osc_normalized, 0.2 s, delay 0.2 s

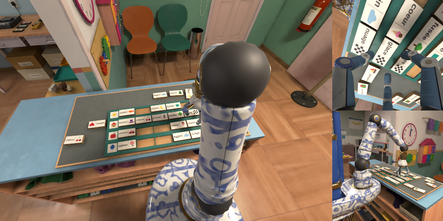R 407 -84 80, -1 0 -100, 100 0 -1, 65, tips 0 -41 147, 35 20 146, -35 21 147. Base. Camera 15 139 663, 61 -11 -79, -18 -98 0

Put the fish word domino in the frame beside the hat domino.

[0.000, 0.000, 0.000, 0.000, 0.000, 0.000, 0.08, 0.000, 0.000, 0.000, 0.000, 0.000, 0.000, 0.000, 0.000, 0.000, -0.001, -0.315, 0.000]
